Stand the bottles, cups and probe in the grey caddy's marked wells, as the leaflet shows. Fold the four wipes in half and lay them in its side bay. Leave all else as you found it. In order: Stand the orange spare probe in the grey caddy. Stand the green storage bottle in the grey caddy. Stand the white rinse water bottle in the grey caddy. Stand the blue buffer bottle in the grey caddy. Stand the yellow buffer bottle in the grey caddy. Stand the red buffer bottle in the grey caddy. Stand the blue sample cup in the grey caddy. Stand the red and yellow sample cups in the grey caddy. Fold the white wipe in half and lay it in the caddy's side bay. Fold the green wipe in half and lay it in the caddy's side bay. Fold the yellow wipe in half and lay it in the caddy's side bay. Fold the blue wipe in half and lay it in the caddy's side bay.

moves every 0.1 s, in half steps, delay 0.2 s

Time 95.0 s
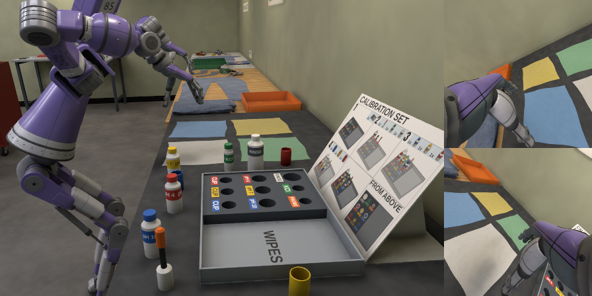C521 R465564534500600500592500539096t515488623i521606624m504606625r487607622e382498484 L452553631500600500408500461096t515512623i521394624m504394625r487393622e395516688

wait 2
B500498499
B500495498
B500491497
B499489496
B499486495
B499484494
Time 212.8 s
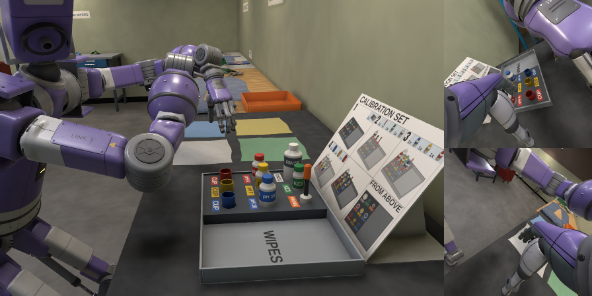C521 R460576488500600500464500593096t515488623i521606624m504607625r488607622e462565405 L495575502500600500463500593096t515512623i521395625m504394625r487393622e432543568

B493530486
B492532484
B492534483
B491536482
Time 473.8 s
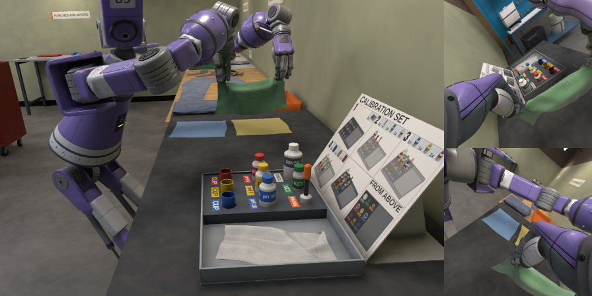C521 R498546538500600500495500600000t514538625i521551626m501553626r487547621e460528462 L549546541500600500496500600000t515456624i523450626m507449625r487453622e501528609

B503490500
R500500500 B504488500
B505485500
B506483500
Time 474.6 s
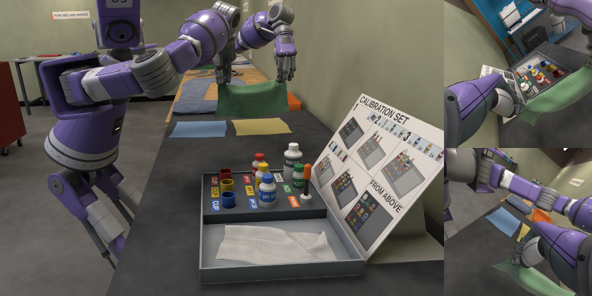C521 R498546527500600500495500600000t514538625i521551626m501553626r487547621e460528453 L549546530500600500496500600000t515456624i523450626m507449625r487453622e502528599

B509472500
B510470500
B510469500
B510466499
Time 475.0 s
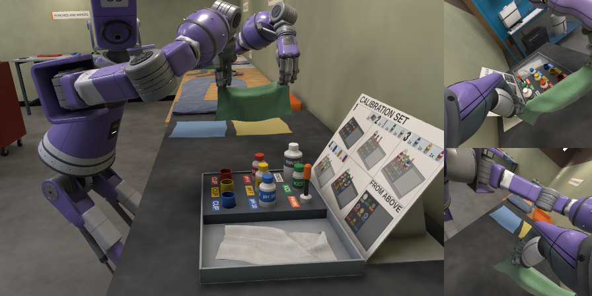C521 R498546515500600500495500600000t514538625i521551626m501553626r487547621e460528441 L549546518500600500496500600000t515456624i523450626m507449625r487453622e502528588

B511464500
B512463500
B512462500
B513461499
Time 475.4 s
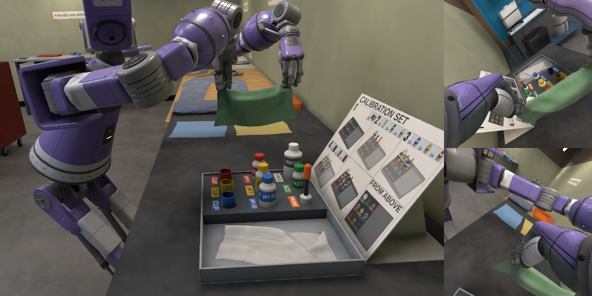C521 R498546501500600500495500600000t514538625i521551626m501553626r487547621e460528427 L549546503500600500496500600000t515456624i523450626m507449625r487453622e502528574

B513460499
B513459499
B513459500
B513458500
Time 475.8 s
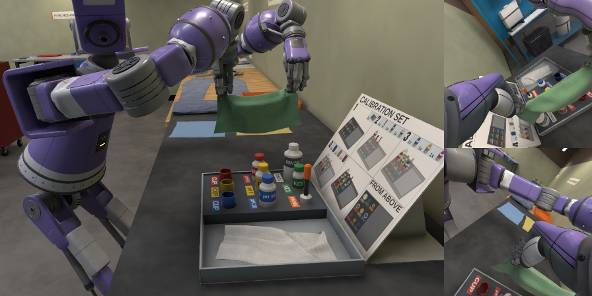C521 R498546483500600500495500600000t514538625i521551626m501553626r487547621e460528410 L549546486500600500497500600000t515456624i523450626m507449625r487453622e502528557

B513458500
B514457499
B514456499
B514456499
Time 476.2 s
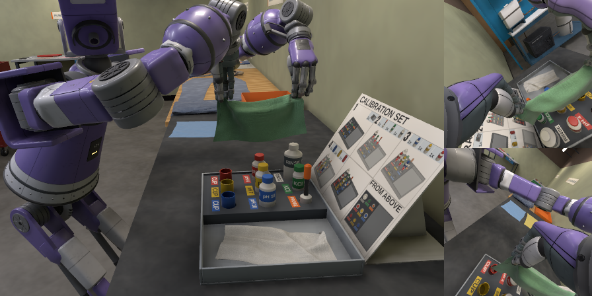C521 R498546466500600500495500600000t514538625i521551626m501553626r487547621e460528393 L549546468500600500497500600000t515456624i523450626m507449625r487453622e502528539

B514458500
B513458500
B513458500
B513458500
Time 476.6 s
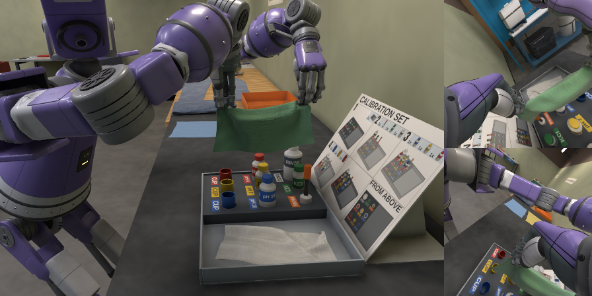C521 R498546447500600500496500600000t514538625i521551626m501553626r487547621e460528374 L549546449500600500497500600000t515456624i523450626m507449625r487453622e502528520

B513460499
B513461499
B512463500
B512464500
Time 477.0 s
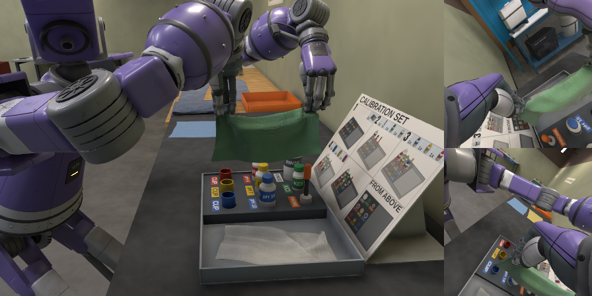C521 R498546429500600500496500600000t514538625i521551626m501553626r487547621e460528356 L549546431500600500497500600000t515456624i523450626m507449625r487453622e502528502

B511465500
B511466499
B510468500
B509470500
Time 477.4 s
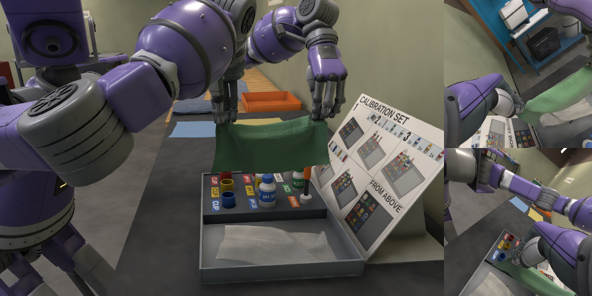C521 R498546413500600500496500600000t514538625i521551626m501553626r487547621e460528340 L549546416500600500497500600000t515456624i523450626m507449625r487453622e502528486

B509472500
B508473499
B508476499
B507478500
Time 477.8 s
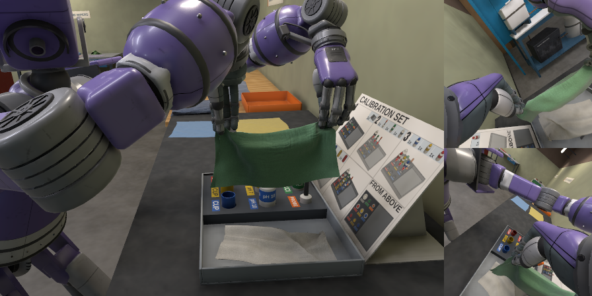C521 R498546401500600500496500600000t514538625i521551626m501553626r487547621e460528327 L549546403500600500497500600000t515456624i523450626m507449625r487453622e502528473

B506481500
B505483500
B505485500
B504487500
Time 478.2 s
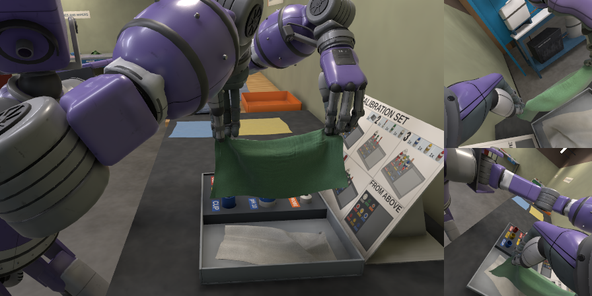C521 R498546391500600500496500600000t514538625i521551626m501553626r487547621e460528317 L549546393500600500497500600000t515456624i523450626m507449625r487453622e502528463

B503490500
B502493500
B502496500
hold
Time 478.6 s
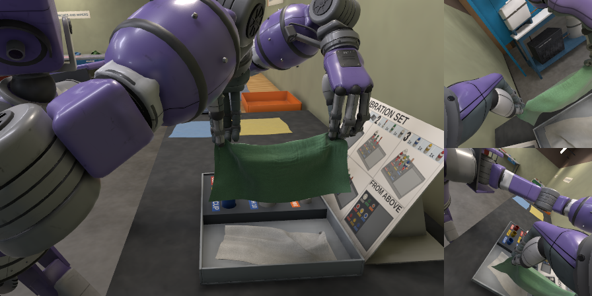C521 R498546386500600500496500600000t514538625i521551626m501553626r487547621e459528311 L549546388500600500497500600000t515456624i523450626m507449625r487453622e502528457

hold
hold
hold
hold
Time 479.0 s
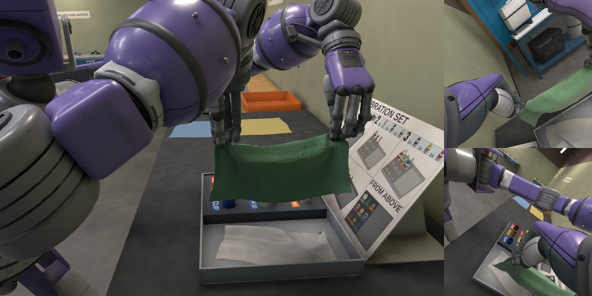C521 R498546385500600500496500600000t514538625i521551626m501553626r487547621e460528310 L549546387500600500497500600000t515456624i523450626m507449625r487453622e502528456

hold
hold
hold
hold
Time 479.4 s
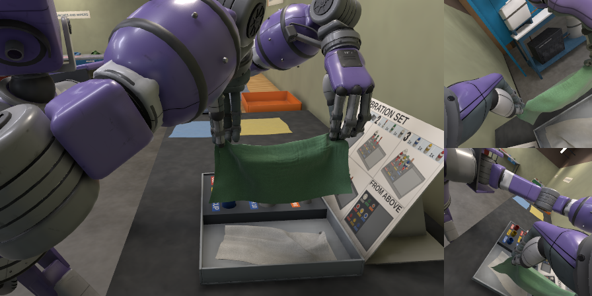C521 R498546385500600500496500600000t514538625i521551626m501553626r487547621e460528310 L549546387500600500497500600000t515456624i523450626m507449625r487453622e502528456

R501506494 L501506494
R501516487 L501514487
R501528477 L501530477
R500538470 L500540470
